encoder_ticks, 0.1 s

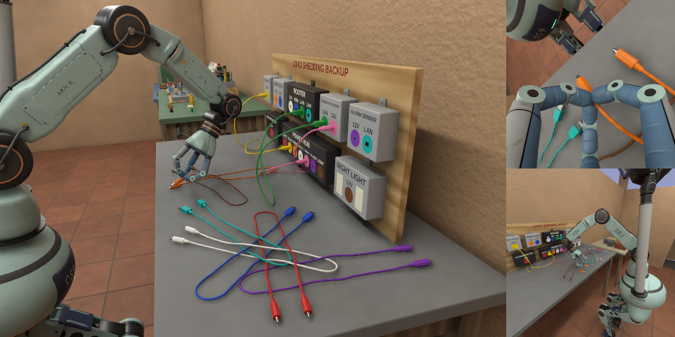R joints -24 36 88 -2 87 5, 333 167 47, -60 -24 -76, 71 28 -65, 3, tips 0 -7 131, 9 4 132, -10 5 132. Torso joints 171. Base. Camera 315 -790 424, 22 91 -35, 97 -25 -4
1773,2454,3052,2023,3032,2103,3,0,-7,131,9,4,132,-10,5,132,171,0,0,2048

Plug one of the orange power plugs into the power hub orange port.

1748,2426,3049,1978,3039,2073,0,0,-3,128,-1,-1,125,0,0,125,171,0,0,2048
